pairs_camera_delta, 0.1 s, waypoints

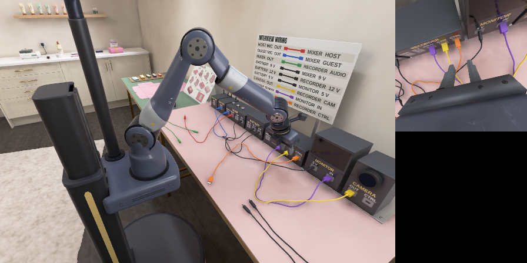R 366 73 820, 42 65 63, 45 45 -77, 31. Base. Camera 1429, -1 -86 -51

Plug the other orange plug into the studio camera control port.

position x=-23 y=-5 z=-18 rotation rx=+0.0 ry=-0.3 rz=+0.2 | base forward=+0 left=+0 turn_left=+0.0
